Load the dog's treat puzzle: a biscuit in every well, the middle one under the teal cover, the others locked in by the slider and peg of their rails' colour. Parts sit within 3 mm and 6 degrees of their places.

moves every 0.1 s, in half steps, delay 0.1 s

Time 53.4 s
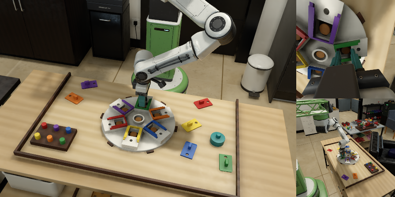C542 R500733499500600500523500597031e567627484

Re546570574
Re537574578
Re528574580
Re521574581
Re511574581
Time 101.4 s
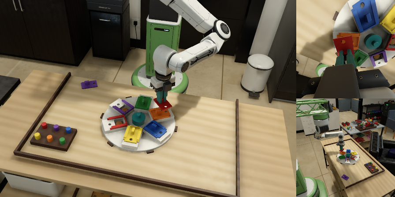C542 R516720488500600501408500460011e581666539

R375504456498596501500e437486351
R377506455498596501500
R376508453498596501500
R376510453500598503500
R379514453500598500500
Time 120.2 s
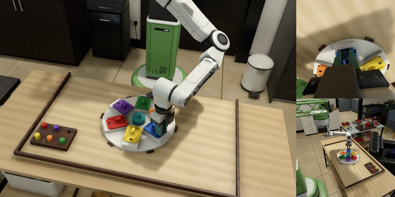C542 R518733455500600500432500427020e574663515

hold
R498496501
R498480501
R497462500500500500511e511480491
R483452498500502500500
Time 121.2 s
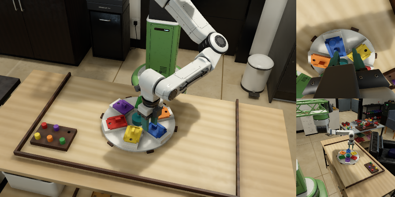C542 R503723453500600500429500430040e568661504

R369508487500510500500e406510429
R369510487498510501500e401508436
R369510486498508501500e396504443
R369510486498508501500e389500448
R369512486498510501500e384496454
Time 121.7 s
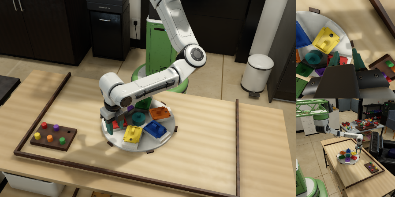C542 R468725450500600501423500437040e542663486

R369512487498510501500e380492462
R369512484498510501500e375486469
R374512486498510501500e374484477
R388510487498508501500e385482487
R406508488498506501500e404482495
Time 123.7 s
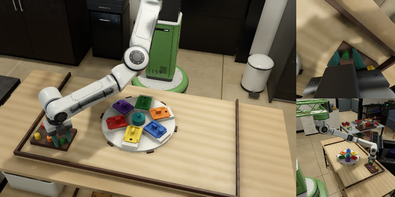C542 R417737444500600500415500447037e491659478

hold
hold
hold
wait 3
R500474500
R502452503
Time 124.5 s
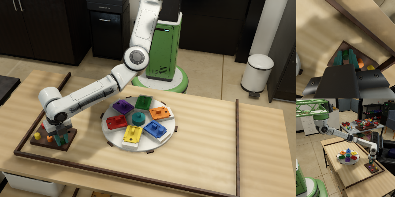C542 R417737444500600500415500447020e491659478

R518448513
R541462532500502500500e559500491
R568472550502506499500e588512499
R589476567502508499500e607522509
R599480577502508499500e616526520
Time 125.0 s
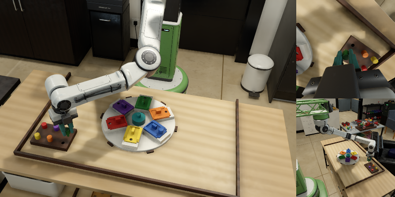C542 R425726450500600499414499449020e504659476

R602480580502510499500e614520527
R600482581502510499500e609516534
R602482580502508499500e605512539
R602484580502508499500e603506543
R603486579502508499500e603500549
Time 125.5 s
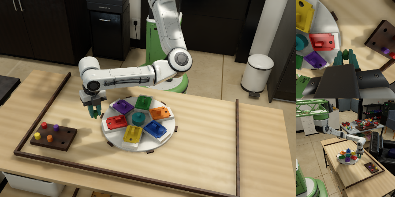C542 R452721470499600499410499456020e534664483

R602486577502510499500e601492553
R602488577503510498500e600486558
R601490578503508498500e599480564
R602492580502508499500e600472571
R602500580502510499500e602462580
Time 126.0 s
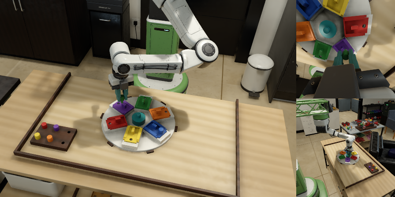C542 R479717491500600500407500463020e562662498

R598510575502510499500e597454584
R579530560502508499500
R554548542502506499500
R526546520
R511532507500502500500
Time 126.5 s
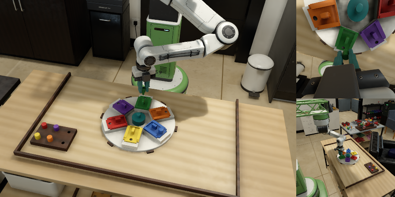C542 R501723508500600500405500470020e582653518

R503518500
hold
hold
hold
R500500500
R500506500
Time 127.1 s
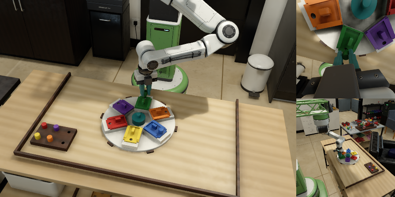C542 R502728509500600500404500471020e583654520

R500510500
R500510500
R500510500
R498510501
R500512500
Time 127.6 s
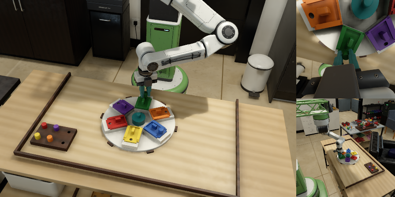C542 R502730509500600500404500471020e583654520

R499514498
R499514498
R500516500
R500516500
R500514500
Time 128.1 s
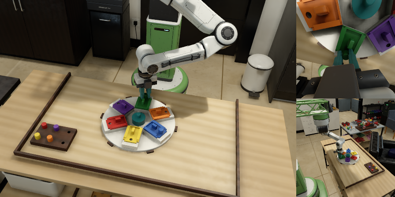C542 R502733509500600500404500471020e582656520

R500512500
hold
hold
R500504500
R500500500500500500510
R500498500500500500509
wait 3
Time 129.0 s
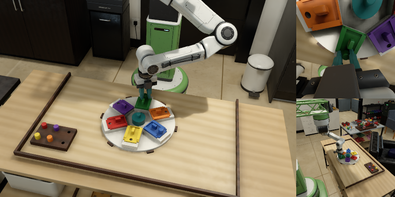C542 R502733509500600500404500471028e582656521

hold
R500496500
R500480500
R497462500500500500511
R485454494
R468458485
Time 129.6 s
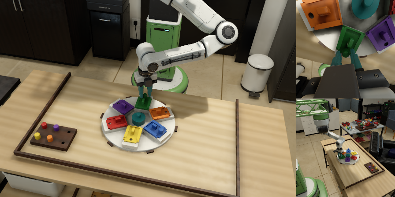C542 R502729509500600500404500471029e583654520

R435472467
R407486454e415548419
R394498447e397550416
R391504446e393544427
R391506446
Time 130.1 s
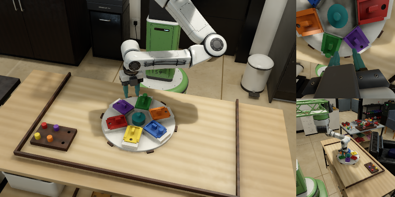C542 R483722499500600500404500471040e566663504

R392508448
R394510447
R392510445e395510451
R391512443e394500454
R391512443e394494459
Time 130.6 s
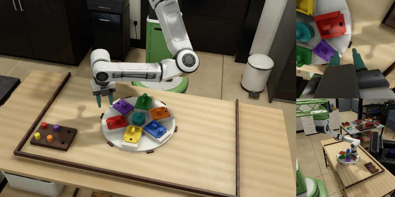C542 R455725486500600501404501471040e537670489

R392510445e394488467
R392510445e392482471
R391512443e392478476
R394512444e393474481
R406508449
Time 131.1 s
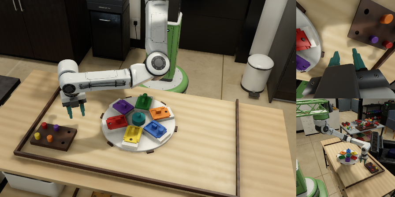C542 R426728472501600501404501471040e508667481

R422506457
R447504468
R468502479
R484500487
hold
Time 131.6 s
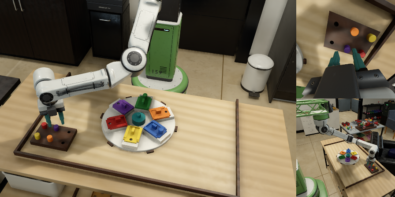C542 R408730463500600501404501471040e488661479

hold
hold
hold
R502516499
R502530499
R501534502
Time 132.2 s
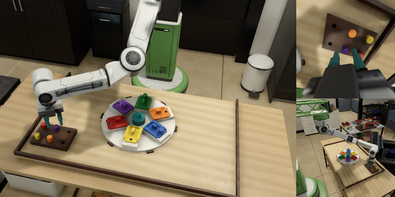C542 R407731462500600500404500471040e488662480

R501526502500500500460
R502516499
R499508498
R500502500
hold
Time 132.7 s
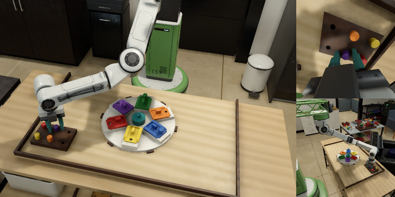C542 R407737462500600500404500471033e487664481

hold
hold
hold
R500474500
R504450502e512480483
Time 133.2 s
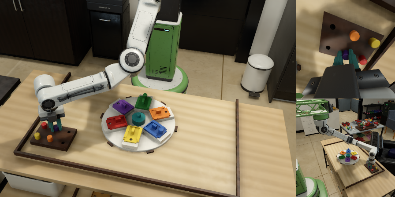C542 R408737462500600500404500471020e487664482

R519444511
R540454524
R572468542
R599478560e606528508
R614486570e617530519
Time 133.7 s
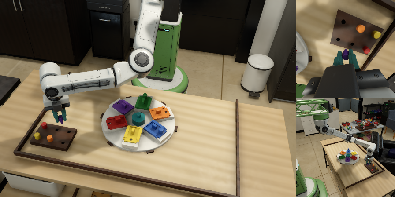C542 R416725467500600500404499471020e498663479

R617490570e616528528
R617494570e615524536
R617496570e615518542
R618498572e614512547
R616502569e612504551
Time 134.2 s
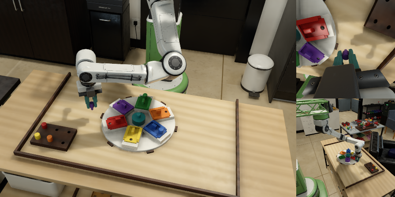C542 R447723485499600499404499471020e530670487

R601508560e598496550
R583514549
R551520531
R524524514
R507516505
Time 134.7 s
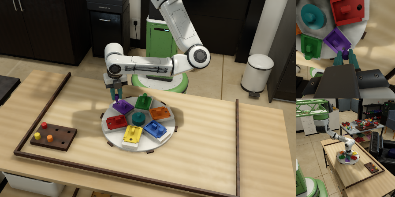C542 R470725499500600500404499471020e553670499

hold
hold
R500500500
R500504500
R499510498
R499512498
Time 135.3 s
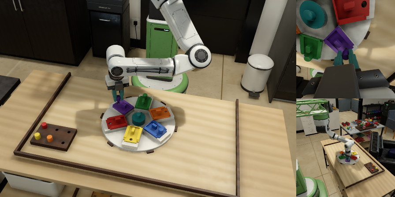C542 R471728500500600500404500471020e554670500

R500510500
R500510500
R500512500
R500516500
R500518500
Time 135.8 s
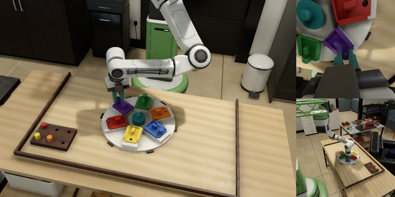C542 R471730499500600500404500471020e554671500

R500518500
R500516500
R500516500
R500516500
R500514500
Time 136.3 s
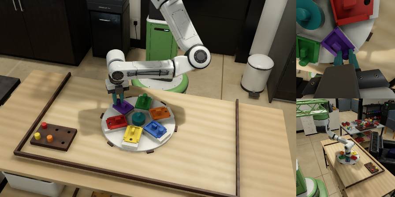C542 R471733500500600500404500471020e554671501

hold
hold
R500508500
R500502500500500500510
R500500500500500500509
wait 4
R500496500
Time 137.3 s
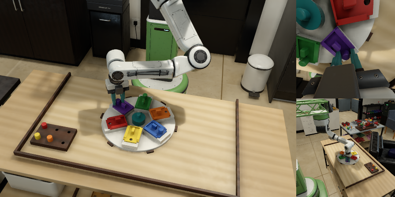C542 R471733500500600500404500471029e554671501

R500480500
R499462498500502500511
R485454494500504500500
R465456485500508500500e463492463
R429472469500516500500e429496446
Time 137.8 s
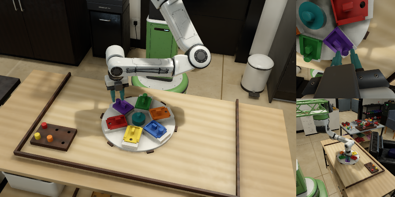C542 R470727499500600500404500472029e553670499

R400488454500522500500e399498440
R385502451500524500500e386496443
R383508450498524501500
R382512448498526501500
R384512447498526501500
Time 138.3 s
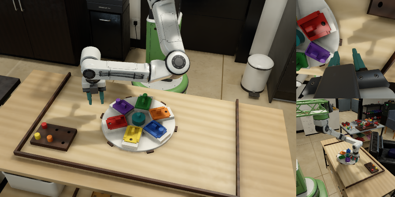C542 R445724488500600500400500491040e528669485

R384514447498524501500e384472470
R384514447498524501500e384466477
R382514445498524501500e380466488
R386516447498524501500e381466498
R399514453498522501500
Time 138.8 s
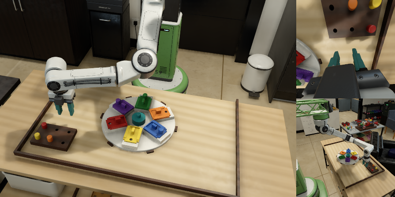C542 R414727474501600500401501513040e496662478

R415510460500518503500
R442508472500512503500
R465504482498508501500
R484502490
hold
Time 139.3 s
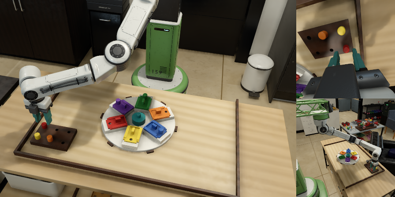C542 R394730466500600501404500527040e474655481

R500500497498500501500
hold
R503502500
R504516499
R504528499
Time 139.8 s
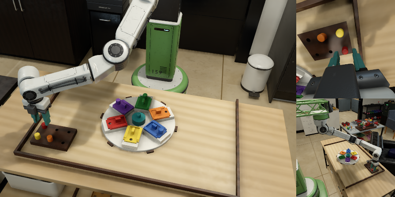C542 R394730465500600500404500528040e473655481

R503532500
R500526500500500500460
R500516500
R500508500
hold
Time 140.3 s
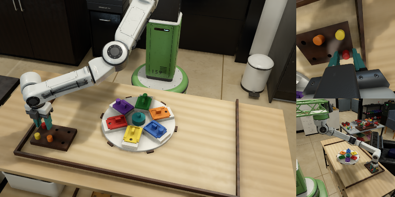C542 R394737465500600500404500528040e472658483

hold
hold
hold
hold
hold
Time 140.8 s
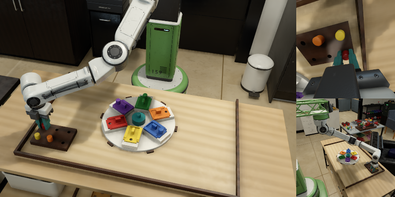C542 R394737465500600500404500528020e472658483

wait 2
R500474500
R503450500
R521448501500504500500e536484474
R548462503500510500500e559494471
R585476504500516500500e593508472
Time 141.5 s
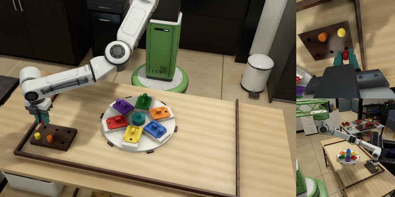C542 R396730465500600500404500529020e476656480

R612482506500520500500e618514478
R625486506502524499500e627514486
R627490506502524499500e626510494
R627492506502524499500e625504500
R627492506500524497500e623498507
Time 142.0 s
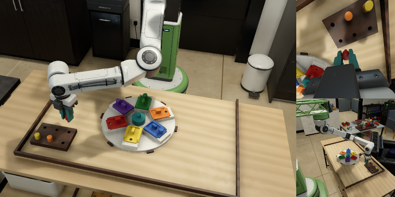C542 R424725466499600499411499546020e507658475

R626494504500524497500e622494515
R623498504502524499500e618490523
R611506504502522499500e602490526
R589512503502518499500
R555518502502512499500
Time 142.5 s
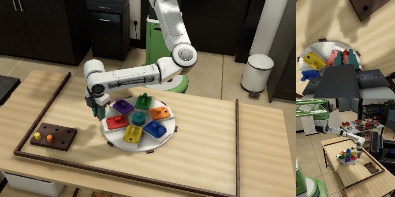C542 R456724468499600500423500564020e538657480

R523522500500506500500
R506516501499504498500
hold
hold
hold
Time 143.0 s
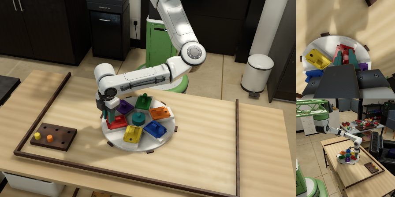C542 R464728468500600500427500569020e544657483

hold
R498504501
R498508501
R498510501
R500510500
R500512500
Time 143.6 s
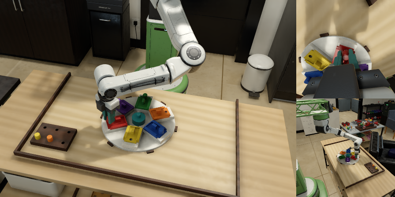C542 R463730468500600500427500569020e544658483

R500512500
R500518500
R500520500
R500520500
R500520500
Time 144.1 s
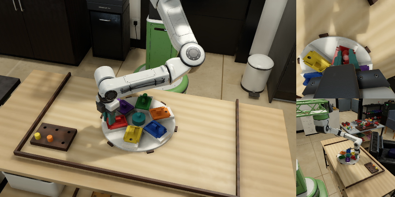C542 R463731468500600500427500569020e544659484

R500520500
R500520500
hold
hold
R500506500
R500502500500500500510
R500500500500500500509
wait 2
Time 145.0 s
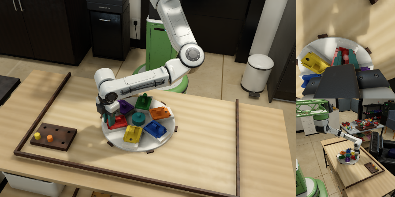C542 R463733468500600500427500569020e543660484

hold
hold
R500496500
R500480500
R497462500500500500511
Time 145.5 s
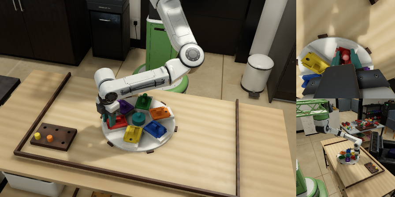C542 R463733468500600500427500569029e543660484

R482452497e489476480
R460454491e468478472
R424470481e429488465
R389492473e390498462
R370506471e371498467
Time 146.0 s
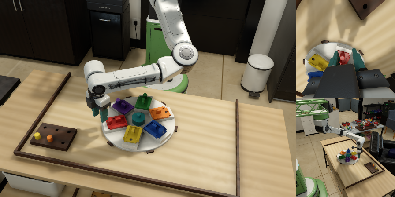C542 R451723465500600500427500569040e536656478

R368510469e366496476
R368514469e365492487
R368516469e364490499
R370516468e359484510
R371518467e355480520
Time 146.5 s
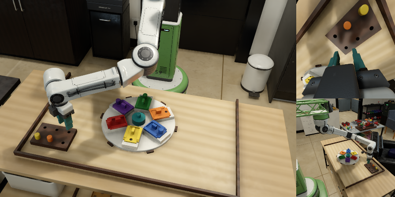C542 R417726457501600501427500569040e500654473

R385516471e366478530
R404512476e382478538
R435508483e414480533
R460504488
R483502491
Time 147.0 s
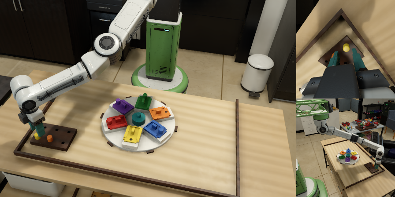C542 R392730451501600501427500569040e466648481

hold
hold
hold
R500514500
R501530502
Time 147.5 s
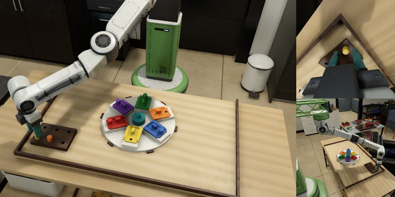C542 R390730450500600500427500569040e463648482

R501534502
R501526502500498500460
R500514500
R500506500
R500502500
